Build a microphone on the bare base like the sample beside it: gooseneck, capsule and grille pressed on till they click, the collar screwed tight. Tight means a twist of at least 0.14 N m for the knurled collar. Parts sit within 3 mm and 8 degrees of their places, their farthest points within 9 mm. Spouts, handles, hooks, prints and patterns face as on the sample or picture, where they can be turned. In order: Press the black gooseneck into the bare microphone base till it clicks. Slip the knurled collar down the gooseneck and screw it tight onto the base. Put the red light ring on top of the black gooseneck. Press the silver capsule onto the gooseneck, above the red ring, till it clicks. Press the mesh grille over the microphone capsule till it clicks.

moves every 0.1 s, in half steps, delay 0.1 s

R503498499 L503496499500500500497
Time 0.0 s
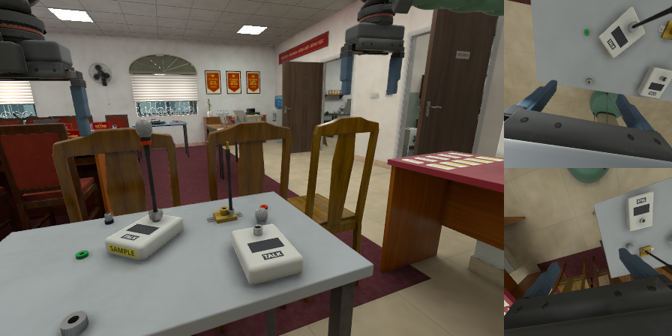C514 R565495388500600500404500471110e688461367 L420509340500600500596500530110e382474221

L509496504
L518496513500500500489
L533496532
L552498554500500500491
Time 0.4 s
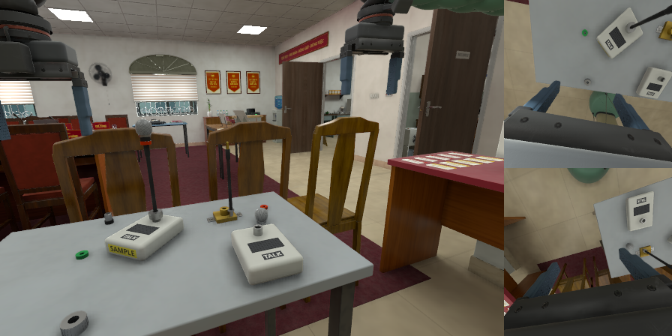C514 R565495388500600500404500471110e688461367 L423509344500600500596500529099e383472225

L568498571e523454591
L575496579502500501490e531448602
L578494582
L578496582500500500490
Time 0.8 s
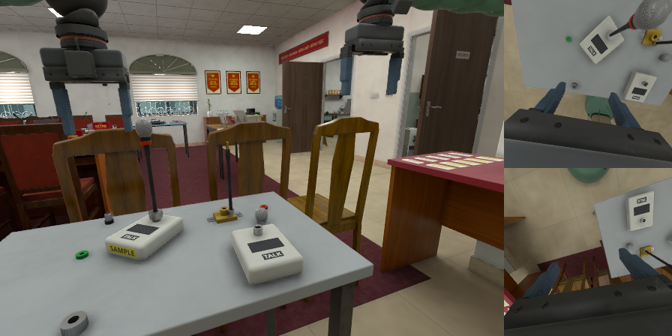C514 R565495389500600500404500471110e688461367 L438509360500600500596500530080e388463243

L580496583e543464612
L581496584500500500491e548466612
L580496583e552470608
L580496583502500501490e555478607
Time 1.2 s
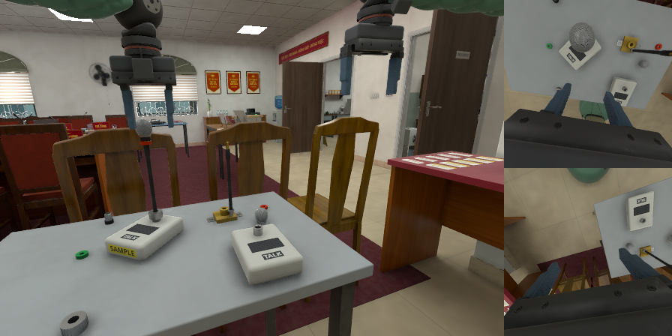C514 R565495389500600500404500471110e688461367 L452509375500600499596500530061e394457259

L578498582e558484606
L578498582503500499490e562488606
L580502583e566492606
L580504583502500501493e571498606
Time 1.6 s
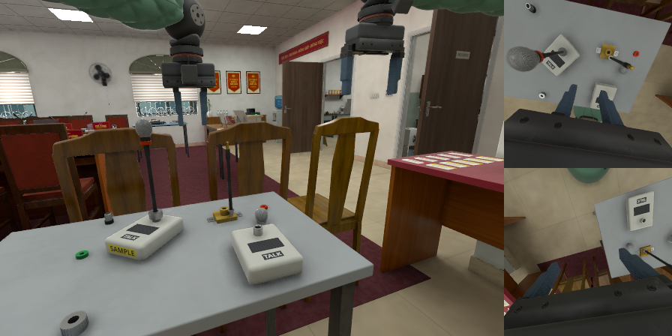C514 R565495389500600500404500471110e688461367 L468509393500600500595500530041e406452279

L574514576e566506597
L563526566e560516587
L541532544501500498500e540522564
L519532520
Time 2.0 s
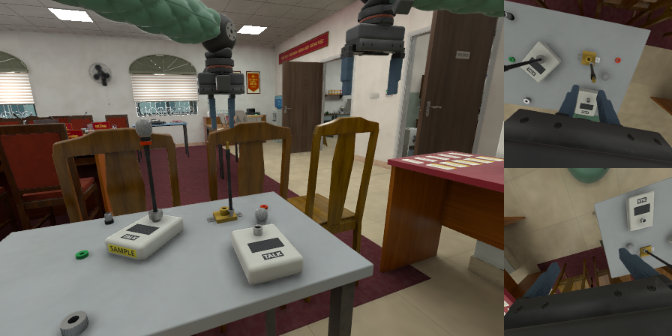C514 R566495389500600500404500471110e688461367 L483515409500600499596501530034e420452299

L503520504
L497508496
hold
hold
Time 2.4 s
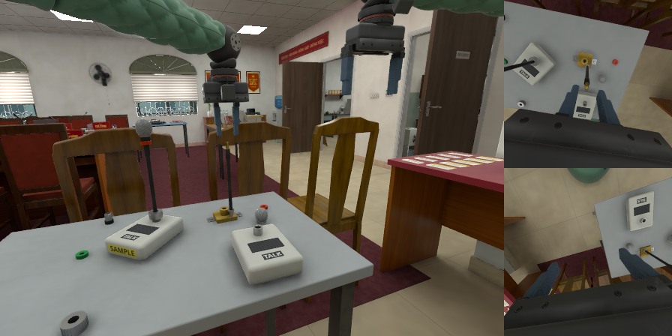C514 R565495388500600500404500471110e688461367 L483518410500600500596500530034e420453300

hold
hold
hold
L498494495
hold
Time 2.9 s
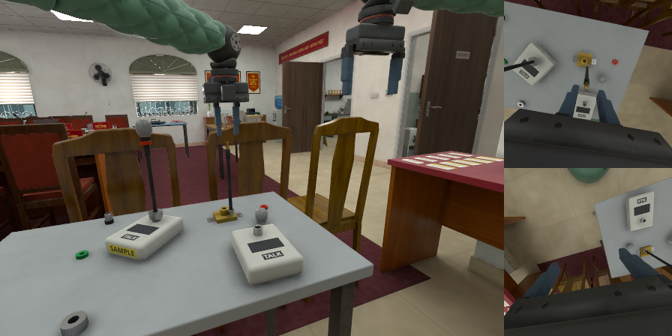C514 R566495389500600500404500471110e688461367 L484518410500600500596500530034e420453300

hold
hold
L499506497
L499518497
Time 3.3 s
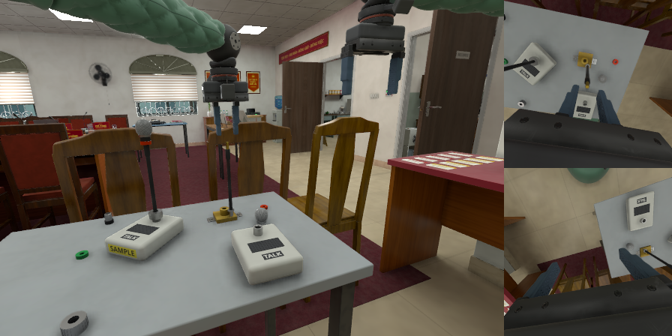C514 R566495389500600500404500471110e688461367 L483518410500600500596500530034e420453300

L497538496
L496552498500500500497e502528519
L496562498e503532521
L499564497e501534521
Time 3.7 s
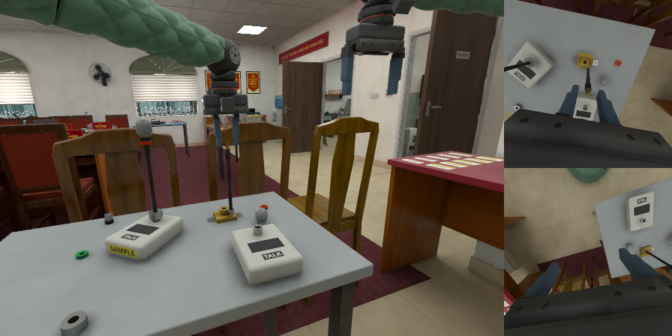C514 R565495389500600500404500471110e688461367 L483527410500600500596500530034e419456301

L499566497
L501560498
L499546497
L499528497
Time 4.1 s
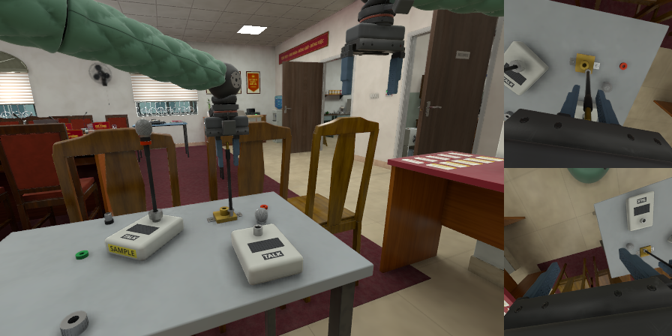C514 R566495389500600500404500471110e688461367 L483541410500600500596500530031e418463303

L499510497
R500496496 L501500498502500501497
L501496498502500501497
L499496497500500500500
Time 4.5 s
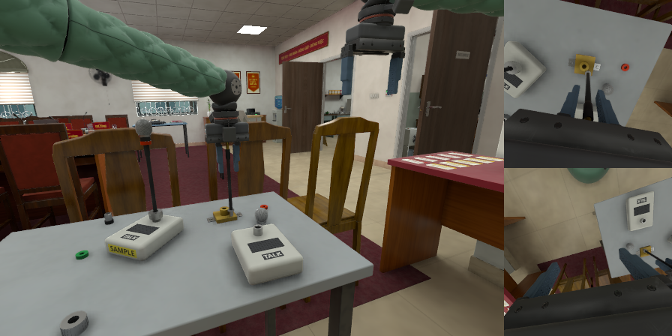C514 R566495388500600500404500471110e688461367 L483543410500600500596500530031e417464303

hold
hold
hold
L501496498500500500472
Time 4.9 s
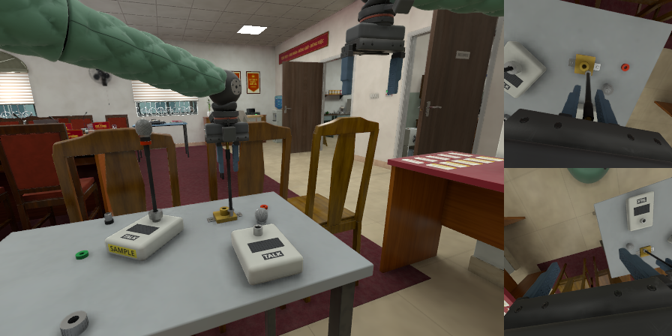C514 R566495388500600500404500471110e688461367 L483543410500600500596500530028e417464303

hold
hold
hold
L499490497
L499480497e509496509
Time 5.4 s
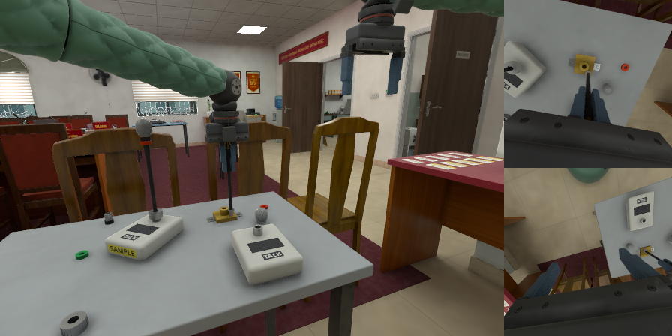C514 R566495388500600500404500471110e688461367 L483543410500600500596500530012e418464304

L501458494e509488504
L505436489e509480500
L515428469e504476491
L529430441e495472478
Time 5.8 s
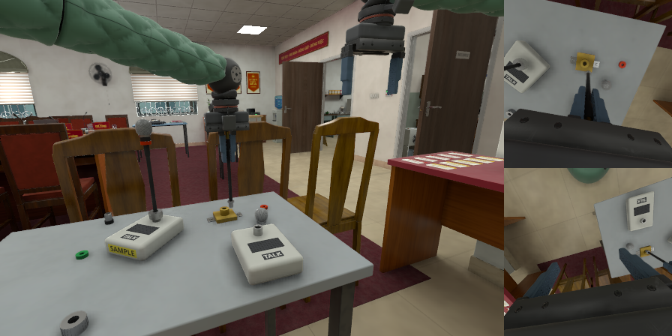C514 R566495388500600500404500471110e688461367 L484534409500600500596500530012e418460302

L538446416e488476470
L545454406e487476467
L550466402e488480470
L550478402e488486474
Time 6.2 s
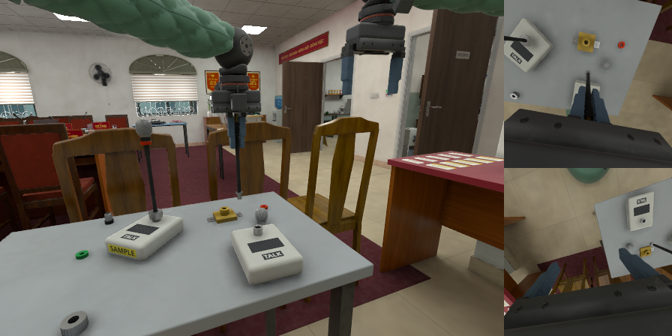C514 R566495388500600500404500471110e688461367 L492523392500600501596500530012e415452294

L548492406e488492479
L541504415e490496484
L531516437e494504495
L517522464
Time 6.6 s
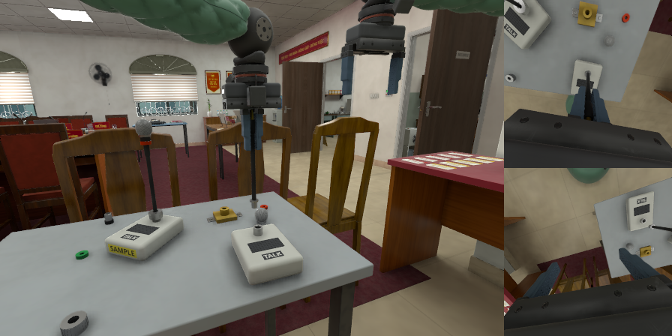C514 R566495388500600500404500471110e688461367 L501522374500600500596500530012e412449287

L505520485
hold
hold
L501496498
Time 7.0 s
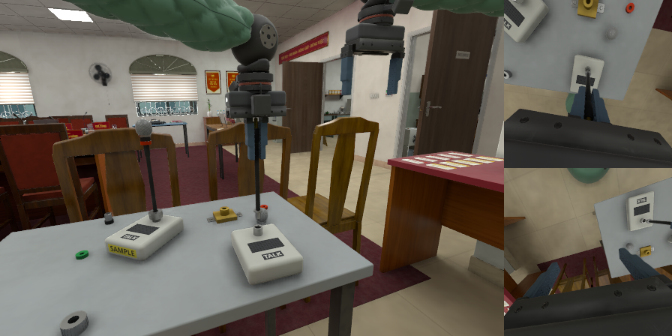C514 R565495389500600500404500471110e688461367 L502526371500600500596500530012e411450286

hold
hold
hold
L500498500
hold
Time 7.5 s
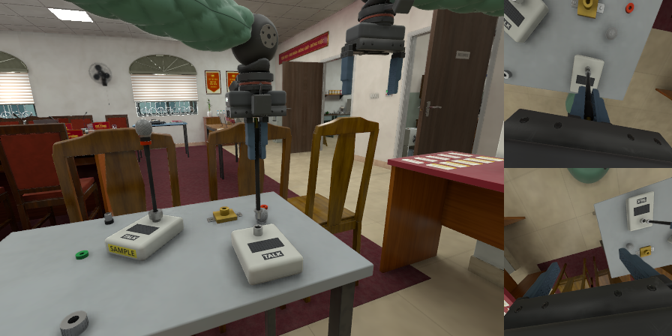C514 R565495388500600500404500471110e688461367 L502526371500600500596500530012e411450286

L501498498
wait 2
L499506497
L497516496
L497522496
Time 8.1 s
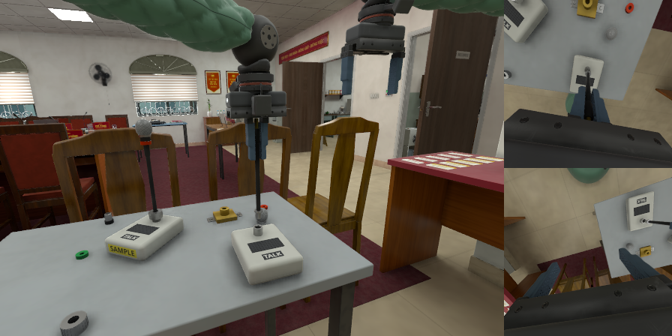C514 R566495388500600500404500471110e688461367 L503527371500600500596500530012e411450287

L497520496
L499516497
L499516497
L502516496
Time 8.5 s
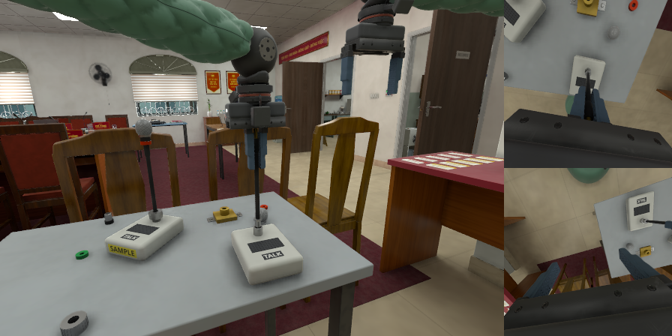C514 R565495388500600500404500471110e688461367 L502531371500600500596500530012e411452287

L502518496e505510513
L499516497e505508513
L499516497
L499518497
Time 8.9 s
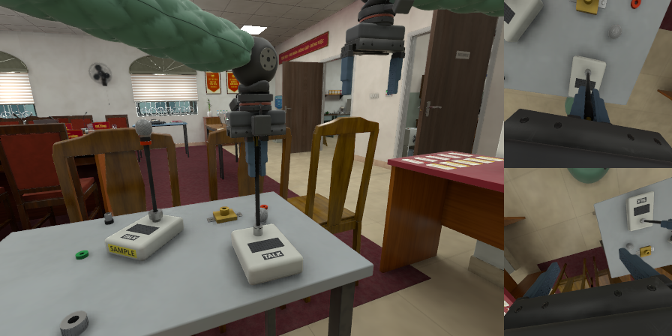C514 R566495388500600500404500471110e688461367 L502535371500600500596500530012e411453288

L499524497
L498524499
hold
hold
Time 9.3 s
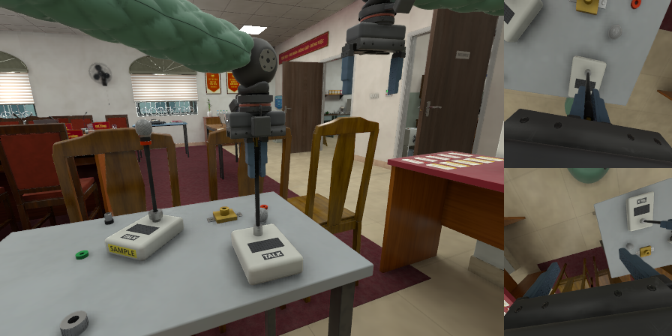C514 R566495388500600500404500471110e688461367 L502536371500600500595500530012e410454288

hold
L499514497
L499506497
L499498497
L499492497
hold
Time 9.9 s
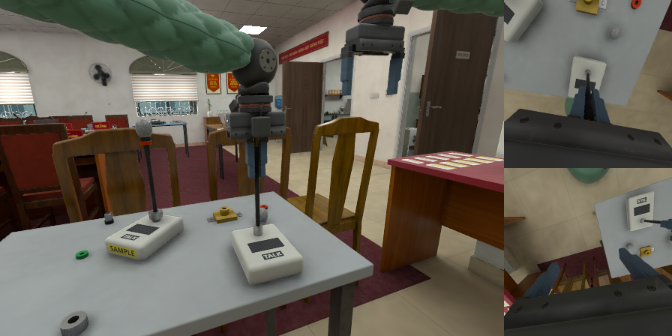C514 R565495389500600500404500471110e688461367 L502536371500600500595500530012e410454288

hold
hold
L501490498
hold
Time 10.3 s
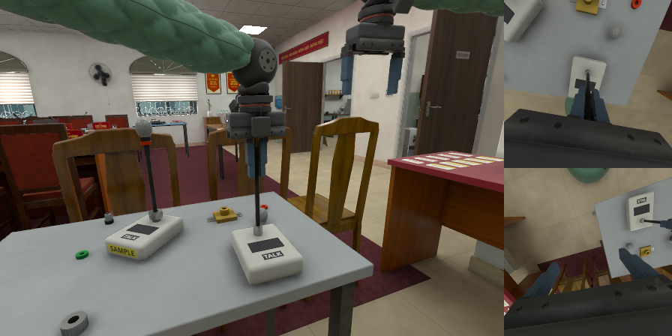C514 R565495388500600500404500471110e688461367 L502536371500600500596500530012e410454288

hold
L499492497500500500522
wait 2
L501490498
L502486496
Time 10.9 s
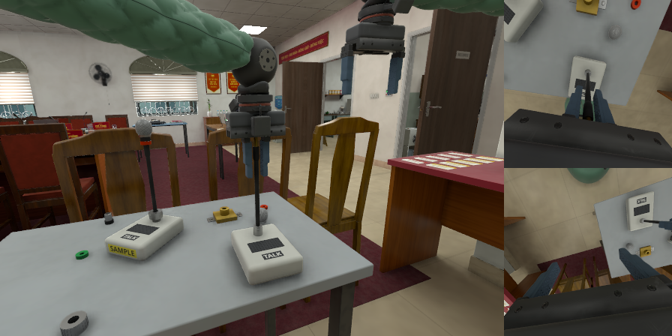C514 R566495388500600500404500471110e688460367 L502535371500600500595500530033e410454288

R499500497 L499474497
R491504491498504499500 L499450497e508484497
R478508481494508499495 L501428498e510474494
R459518465490514497500 L502414496e511472492
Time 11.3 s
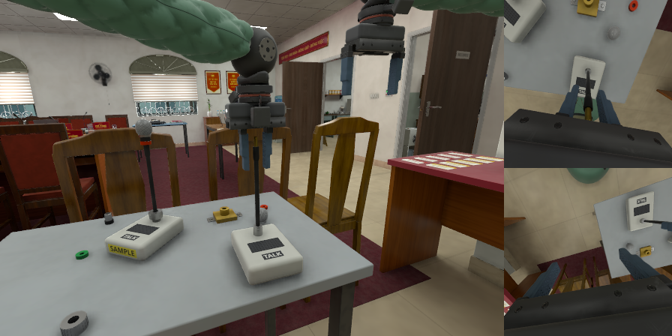C514 R565496388500600499404500472110e687461367 L502529371500600500596500530034e411451287

R441528451486522497491 L499410497e512476495
R425538439481528498500 L487410498e508478488
R419540434479530498496 L475416501e501482485
R414544429477530498500 L447424503e488492474
